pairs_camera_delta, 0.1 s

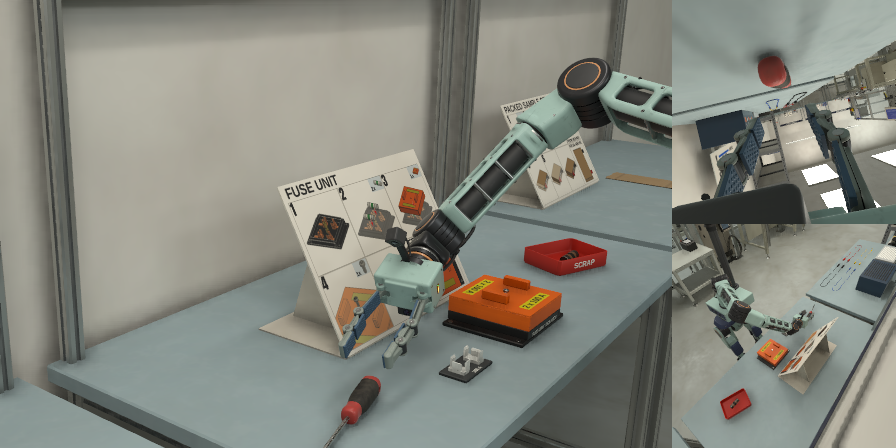R 50 180 1250, -44 57 -69, 89 16 -43, 58. Base. Camera 610, 2 -96 -29

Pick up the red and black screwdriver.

position x=-2 y=+10 z=-4 rotation rx=-0.2 ry=-1.3 rz=-0.1 | base forward=+0 left=+0 turn_left=+0.0
